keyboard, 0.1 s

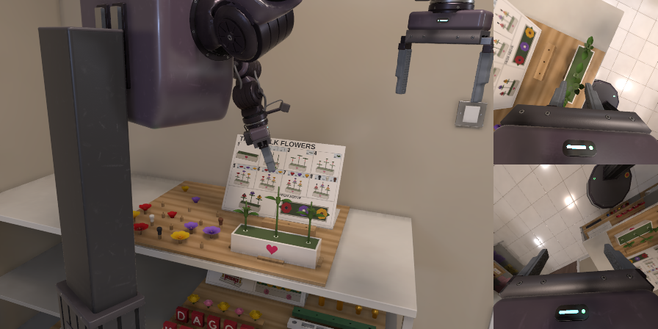R 313 65 660, 0 100 0, -70 0 71, 110. L 79 329 1086, 35 94 -1, -3 0 -100, 35. Base. Camera 622, 1 29 96, 100 -3 0

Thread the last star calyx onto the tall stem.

L> d2 f2 x3
